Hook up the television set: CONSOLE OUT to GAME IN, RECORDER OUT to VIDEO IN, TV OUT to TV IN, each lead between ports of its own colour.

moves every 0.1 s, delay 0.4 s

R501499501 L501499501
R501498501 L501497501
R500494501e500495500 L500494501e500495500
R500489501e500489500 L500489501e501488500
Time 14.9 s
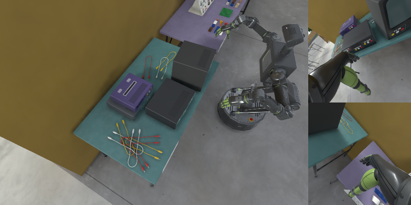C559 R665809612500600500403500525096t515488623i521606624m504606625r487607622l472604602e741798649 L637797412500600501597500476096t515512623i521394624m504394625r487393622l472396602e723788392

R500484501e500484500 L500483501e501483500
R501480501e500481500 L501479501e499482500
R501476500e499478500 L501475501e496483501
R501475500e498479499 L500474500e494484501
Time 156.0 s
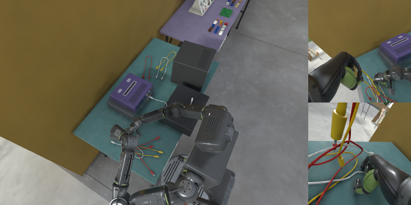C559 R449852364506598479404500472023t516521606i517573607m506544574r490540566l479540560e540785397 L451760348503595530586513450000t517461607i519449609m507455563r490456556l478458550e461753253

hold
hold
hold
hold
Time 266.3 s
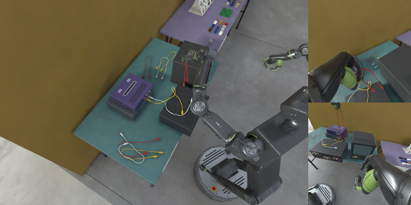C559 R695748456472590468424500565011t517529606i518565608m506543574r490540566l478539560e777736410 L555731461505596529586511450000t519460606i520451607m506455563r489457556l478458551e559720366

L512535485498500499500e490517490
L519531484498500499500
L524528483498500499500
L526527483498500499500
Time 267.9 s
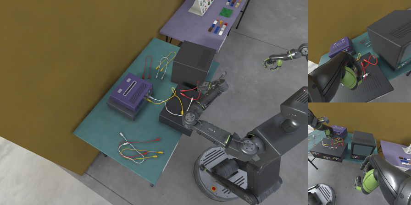C559 R695748456472590468424500565011t517529606i518565608m506543574r490540566l478539560e777736410 L589782436509597521586503450000t519460606i520451607m506455563r489457556l478458551e552748359

L524530485498500499500
L522530486498500499500
L521532487498500499500
L520533487498501499500
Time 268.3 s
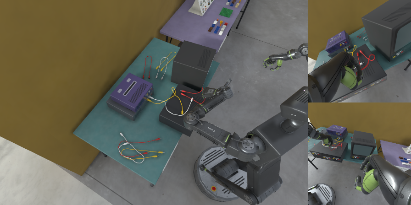C559 R695748456472590468424500565011t517529606i518565608m506543574r490540566l478539560e777736410 L600796430510598518587500450000t519460606i520451607m506455563r489457556l478458551e555756362

L515530490498500499500e509516502
L510526493499500499500e507512501
L506521496
L502516497
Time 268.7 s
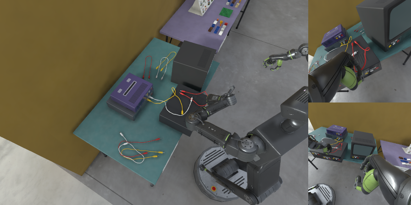C559 R695748456472590468424500565011t517529606i518565608m506543574r490540566l478539560e777736410 L610810424511598515586498450000t519460606i520451607m506455563r489457556l478458551e560765363

L501508498t501489493i502509493m500500502r500501502l500501501
Lt500501499i500495499m500502507r500501504l500501503
Lt499510501i498485501m500501510r501503507l501502507
L499499499499500500500t499512502i498484502r500502507l501501504
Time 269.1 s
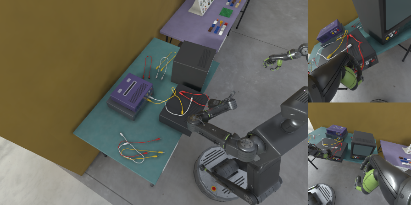C559 R695748456472590468424500565011t517529606i518565608m506543574r490540566l478539560e777736410 L613819422512598514586497450000t519460606i520451607m506455563r489457556l478458551e562769363

Lt499512503i498488501m500500505r500501505
Lt500504500i499496500l500500502
Lr500500502
Li500501500
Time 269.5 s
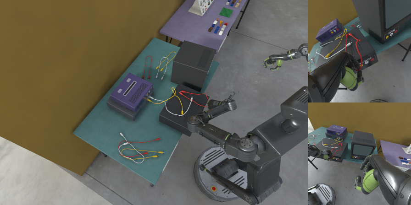C559 R695748456472590468424500565011t517529606i518565608m506543574r490540566l478539560e777736410 L613821422512598514586497449002t518465606i519441607m507456571r490460562l478460556e563770363

L499498499l501500501
hold
L498497499
L497496500
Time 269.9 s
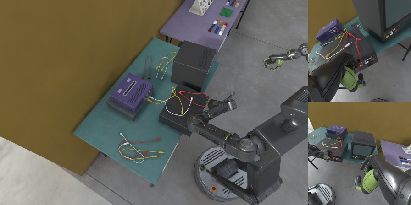C559 R695748456472590468424500565011t517529606i518565608m506543574r490540566l478539560e777736410 L613821422512598513586496450012t518472607i517434607m507457574r490460566l478460558e563770363

L497493500
L496490501
L496485501
L497481500
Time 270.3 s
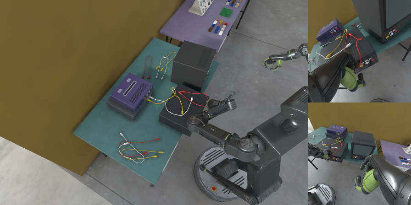C559 R695748456472590468424500565011t517529606i518565608m506543574r490540566l478539560e777736410 L612820422512598513586496449011t518472606i517434608m507457574r490460566l479460559e562769363

L498476499e497487504
L499473499e497485505
L500476499e499487505
L500481498e499486505
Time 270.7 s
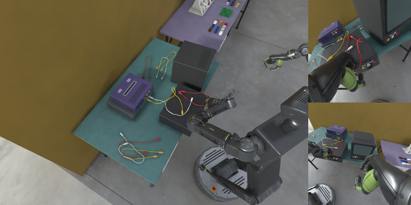C559 R694748456472590468424500565011t517529606i518565608m506543574r490540566l478539560e777736410 L611814423512598513586496450011t518472606i517434608m507457574r490460566l479460559e561767363

L500489498e499488504
hold
hold
hold
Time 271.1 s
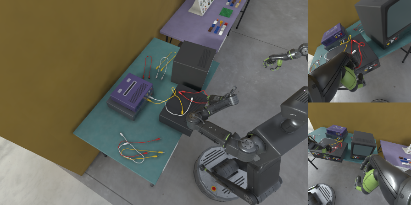C559 R695748456472590468424500565011t517529606i518565608m506543574r490540566l478539560e777736410 L611804423512598513586496450011t518472606i517434608m507457574r490460566l479460559e560760365

hold
hold
hold
hold
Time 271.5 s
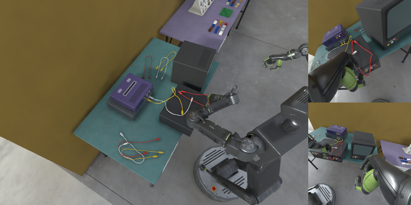C559 R695748456472590468424500565011t517529606i518565608m506543574r490540566l478539560e777736410 L611803423512598513586496450011t518472606i517434608m507457574r490460566l479460559e560759365

hold
hold
hold
R498492500501503500500 L494483494502503499500e490482495
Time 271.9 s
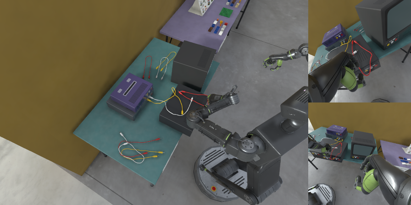C559 R695748456472590468424500565011t517529606i518565608m506543574r490540566l478539560e777736410 L611804423512598513586496450011t518472606i517434608m507457574r490460566l479460559e560759365

R495487503501507499500 L486467488503506499500e480470486
R491494505501512499500 L476464479504508499500e470474469
R487506508502515499500 L469469472504509498500e466480454
R484516512502516498500 L464470469504509498500
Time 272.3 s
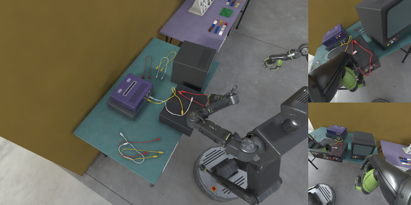C559 R694747456472591468425500566011t517529606i518565608m506543574r490540566l478539560e777736411 L610801423513598514585496448011t518472606i517434608m507457574r490460566l479460559e558756365

R482522515502515498500 L465471470504508498500
R482526516501515499500 L465471470503508498500
R482526516501514499500 L466472470503507498500
R482525516502513498500 L465472470503507498500
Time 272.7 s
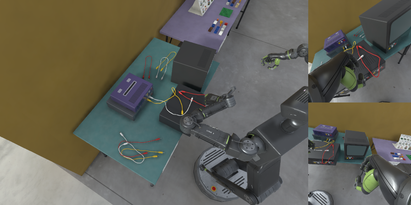C559 R689748461468592476440500580011t517529606i518565608m506543574r490540566l478539560e776734412 L597787412517597518578498438011t518472606i517434608m507457574r490460566l479460559e544746346

R482524516502512498500 L465472470502507498500
R482524515501512499500 L466472470502507498500
R483524515501511499500 L468474472502506498500
R485521513501510499500 L470475474502506498500
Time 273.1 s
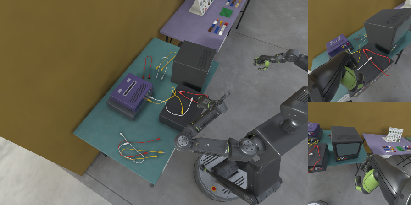C559 R682759468466593483456500590011t517529606i518565608m506543574r490540566l478539560e774733415 L584776402522595520572498430011t518472606i517434608m507457574r490460566l479460559e537742324

R488516511501508499500 L472476476502506498500
R494509506 L473477477502506498500
R499502501500502500500 L474478477502506498500
L475478477502506498500
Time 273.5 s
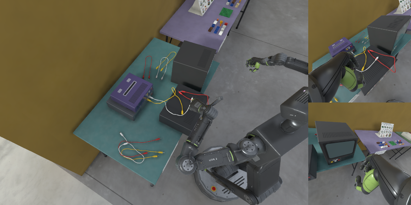C559 R673771476466593490474500596011t517529606i518565608m506543574r490540566l478539560e766731424 L567763388528594521563499423011t518472606i517434608m507457574r490460566l479460559e540738290

L475479478503506498500
L479482482502506498500
L484486486502506498500
L491492492501504499500
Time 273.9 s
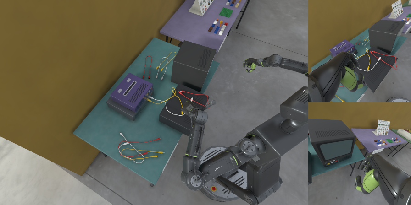C559 R672773478466594492478500598011t517529606i518565608m506543574r490540566l478539560e764731426 L555753378533592522556500417011t518472606i517434608m507457574r490460566l479460559e545736276

hold
hold
L502499499
hold
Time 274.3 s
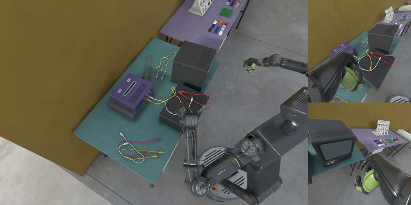C559 R672773478466594492478500598011t517529606i518565608m506543574r490540566l478539560e764731426 L548747373537590522550501413011t518472606i517434608m507457574r490460566l479460559e548736271

hold
R502499499 L501500500
L502500500
hold
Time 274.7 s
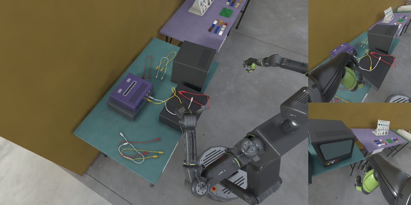C559 R672773478466594492478500598011t517529606i518565608m506543574r490540566l478539560e764731426 L548747372537590521549501413011t518472606i517434608m507457574r490460566l479460559e548736271

hold
hold
B500503502
B499511508
R500498499 B498524517
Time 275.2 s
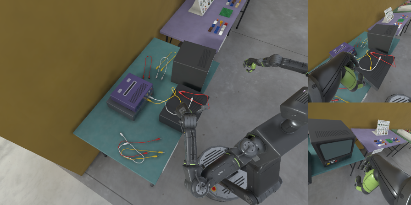C559 R672773478466594492478500598011t517529606i518565608m506543574r490540566l478539560e764731426 L548747373537590521549501413011t518472606i517434608m507457574r490460566l479460559e548736271

B498536526
B497545533
B496551537
B495555540
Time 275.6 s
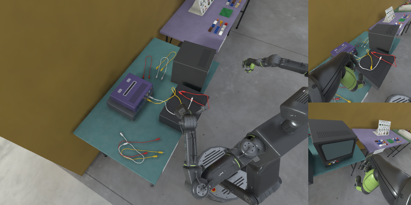C559 R668774477466593491476500597011t517529606i518565608m506543574r490540566l478539560e761731425 L546747370536591522551500414011t518472606i517434608m507457574r490460566l479460559e547736269

B495555540
B495552538
L503498501500500500500 B496547535
B497537528
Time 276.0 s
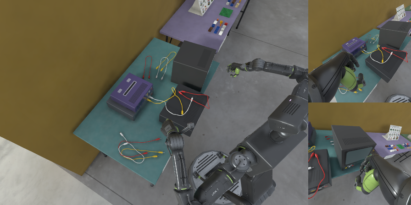C559 R634773464467594488466500594011t517529606i518565608m506543574r490540566l478539560e736730423 L524748344534590526560500420011t518472606i517434608m507457574r490460566l479460559e538736247

B498527520
B499516511
hold
L504498502
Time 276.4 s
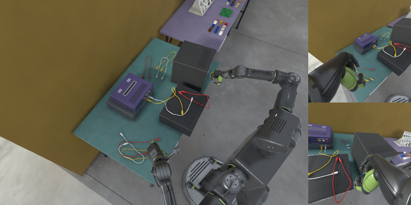C559 R602773446469594485456500590011t517529606i518565608m506543574r490540566l478539560e707731417 L506747314531590530568501427011t518472606i517434608m507457574r490460566l479460559e530736219

hold
hold
hold
hold
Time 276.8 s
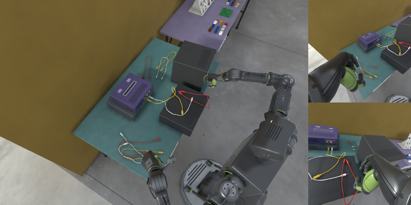C559 R594773441469594484454500589011t517529606i518565608m506543574r490540566l478539560e697731414 L502747307530590530570500429011t518472606i517434608m507457574r490460566l479460559e527736209

hold
hold
hold
hold
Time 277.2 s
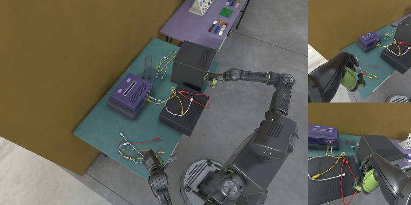C559 R595773442469594484454500589011t517529606i518565608m506543574r490540566l478539560e697731414 L502747308530590530570500429011t518472606i517434608m507457574r490460566l479460559e528736209

R495505502500503500500
R489512505501506499500
R483520508501508499500
R479523510501510499500
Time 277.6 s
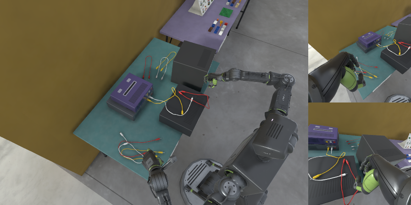C559 R595773442469594484454500589011t517529606i518565608m506543574r490540566l478539560e697731414 L502747308530590530570500429011t518472606i517434608m507457574r490460566l479460559e528736209

R477526510501512499500
R476527511501513499500
R475529512501514498500
R474529512501514498500e456504507
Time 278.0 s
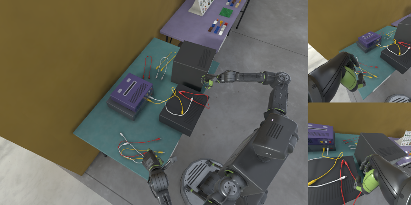C559 R589780445469594487462500593011t517529606i518565608m506543574r490540566l478539560e691730417 L502747307530590530570500429011t518472606i517434608m507457574r490460566l479460559e528736209

R474529512501515498500
R475529511501516498500
R479529507501514499500
R484531505501511499500
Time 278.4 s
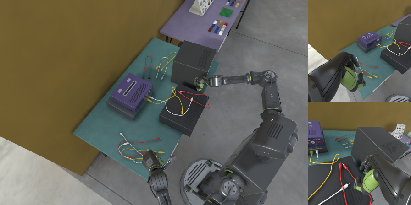C559 R576794451470595495484501599011t517529606i518565608m506543574r490540566l478539560e670733422 L502747308530590530570500429011t518472606i517434608m507457574r490460566l479460559e528736209

R492528503500508499500
R498522501500505499500e486508497
R501511500 Le500498500
hold
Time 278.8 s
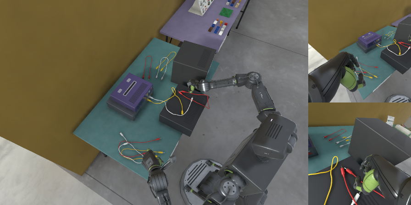C559 R566808455472596501505500600011t517529606i518565608m506543574r490540566l478539560e652739423 L502747307530590530570500429011t518472606i517434608m507457574r490460566l479460559e528736209

hold
hold
hold
hold
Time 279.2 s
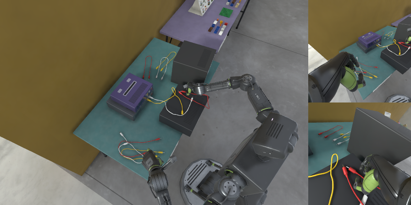C559 R565815456473596502509500600011t517529606i518565608m506543574r490540566l478539560e648742422 L502748307530590530570500429011t518472606i517434608m507457574r490460566l479460559e528736209

hold
R496501503498500501500
R491502506497500501500
R489505507496500501500
R489507508496500501500
R493508505
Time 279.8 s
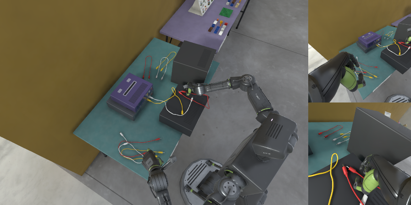C559 R565814456473596502509500600011t517529606i518565608m506543574r490540566l478539560e648742422 L502747307530590530570500429011t518472606i517434608m507457574r490460566l479460559e528736209

R499509501499500500500e494503498
R502508500
R502505500
R501504500
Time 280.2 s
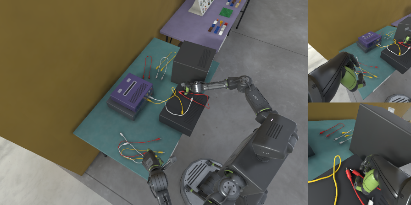C559 R560817459472596497509506599011t517529606i518565608m506543574r490540566l478539560e643744421 L502747307530590530570500429011t518472606i517434608m507457574r490460566l479460559e528736209

R501503500
hold
hold
hold
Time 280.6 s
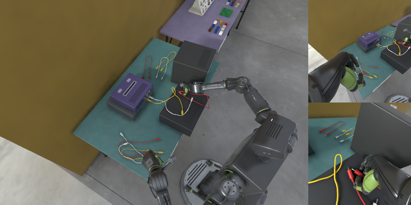C559 R560821459472596496509507599011t517529606i518565608m506543574r490540566l478539560e642746420 L502747307530590530570500429011t518472606i517434608m507457574r490460566l479460559e528736209

hold
hold
hold
hold
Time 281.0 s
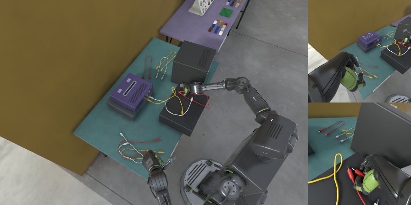C559 R560821459472596496509507599011t517529606i518565608m506543574r490540566l478539560e641746420 L502747307530590530570500429011t518472606i517434608m507457574r490460566l479460559e528736209

hold
hold
R502500499i499501499
R502499499t500505500i500495500
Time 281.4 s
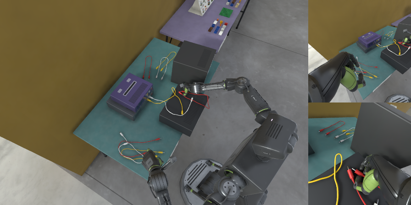C559 R560821459472596496509507599011t517529606i518565608m506543574r490540566l478539560e641746420 L502747307530590530570500429011t518472606i517434608m507457574r490460566l479460559e528736209

R502499499i500495500
hold
Rt500502500i501495500
Ri501495500
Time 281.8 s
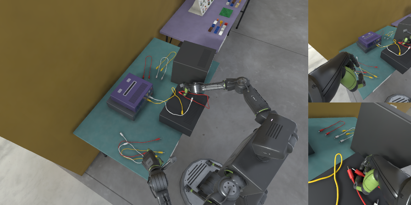C559 R560821459472596496509507599011t517529606i518565608m506543574r490540566l478539560e642746420 L502747307530590530570500429011t518472606i517434608m507457574r490460566l479460559e528736209

Rt500502500i501495500
Rt500502498i500496498l501500499
Rt501510495i501490494m500500498r500501498l501500498
Rt502517491i503484490m501500497r500500497l501500497
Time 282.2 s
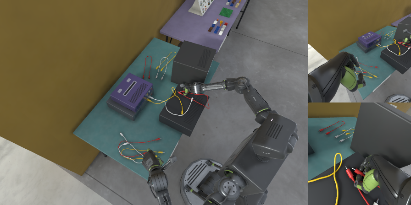C559 R560821459472596496509507599004t517533606i518561608m506543574r490540566l478539560e642746420 L502747307530590530570500429011t518472606i517434608m507457574r490460566l479460559e528736209

Rt503518490i504483489m501500497r500500497
Rm500500497r500500497l501500497
Rm500500497r500500497
Ri504483489m500500497r500500497l500500498
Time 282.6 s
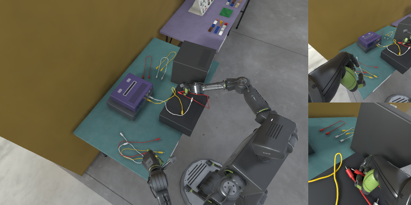C559 R560821459472596496509507599000t517535605i519557607m506543572r490540565l479539559e642746420 L502747307530590530570500429011t518472606i517434608m507457574r490460566l479460559e528736209

R502500500m500500497r500500497l500500498
hold
Rt502518490m500500497r500501497l500501498
R501501500
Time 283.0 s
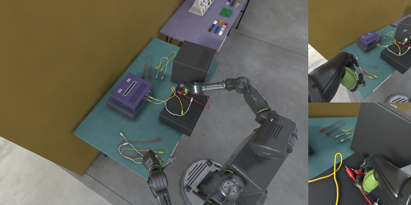C559 R560821459472596496509507599000t518535605i519557607m506543569r490540561l479539556e642746420 L502747307530590530570500429011t518472606i517434608m507457574r490460566l479460559e528736209

hold
Rm500501498r499501499l500501499
R501498500
R501495500
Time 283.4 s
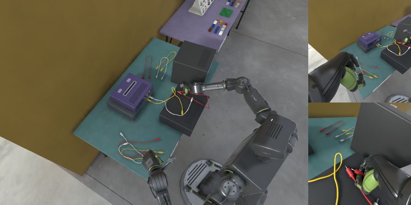C559 R560821459472596496509507599000t517536606i519557608m507544565r490540558l479540553e642746420 L502747307530590530570500429011t518472606i517434608m507457574r490460566l479460559e528736209

R501491500m500501500r500502499l500501499
R502489500
R502492500
R501496500
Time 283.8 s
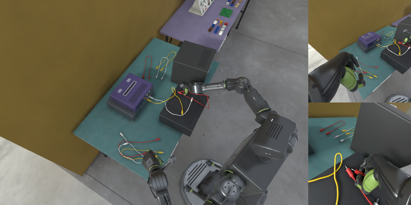C559 R560821459472596496509507599000t517536606i518557608m507544563r490541557l478541552e642746420 L502747307530590530570500429011t518472606i517434608m507457574r490460566l479460559e528736209

hold
hold
hold
hold
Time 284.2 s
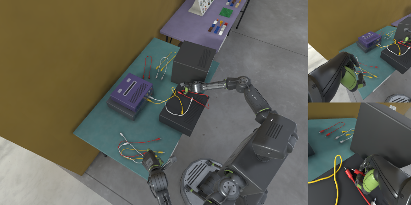C559 R560818459472596496509507599000t517536606i518557608m507545563r490543556l478542551e643745421 L502747307530590530570500429011t518472606i517434608m507457574r490460566l479460559e528736209

hold
hold
R501487498499500500500
R500474496497502500500
R498465489494505501500e500481501
